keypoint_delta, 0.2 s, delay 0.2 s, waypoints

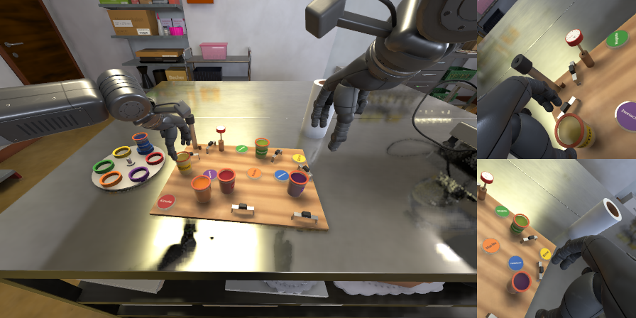R 168 167 279, 0 100 -1, 7 1 100, 66, tips 15 6 124, 24 87 125, 6 87 125, -10 40 66, -22 39 60. L -179 308 413, 0 100 0, -17 0 -99, 61, tips 15 -9 124, 24 -84 125, 6 -84 125, -10 -40 66, -21 -39 59. Base. Head 0 30. Camera 416, 0 65 76, 100 0 0

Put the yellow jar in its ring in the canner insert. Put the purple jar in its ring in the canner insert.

R499598534494501510507500493t500506500i500496500m500496500r500501499l500500500 L500500500t501500500i500500500m500500500r500500500l500500499 B500500500 E500499
